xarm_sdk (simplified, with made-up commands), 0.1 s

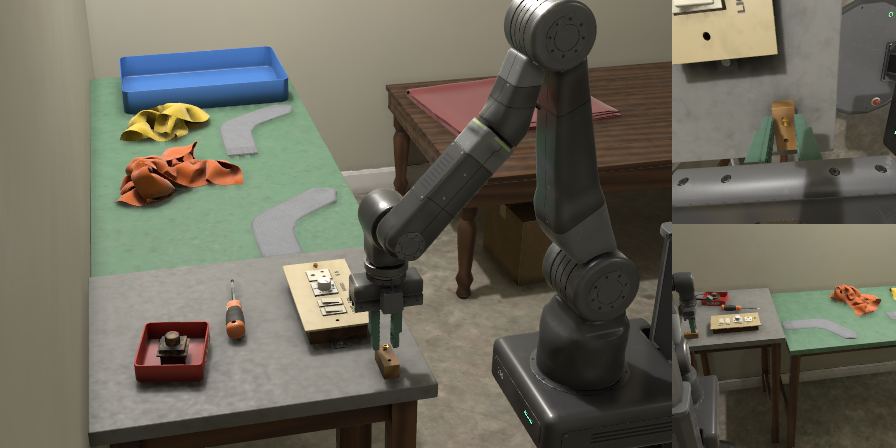R 393 -36 46, 0 0 -100, -100 0 0, 22. Base. Camera 758 1290 960, -19 -87 -45, -98 22 -1
arm.set_servo_cartesian([393.3, -35.5, 45.9, -180.0, 0.0, -90.2])
arm.set_gripper_position(168)
base.move(0.0, 0.0, 0.0)

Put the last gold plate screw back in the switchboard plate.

arm.set_servo_cartesian([393.9, -35.5, 41.5, -179.9, 0.0, -89.7])
base.move(0.0, 0.1, 0.0)
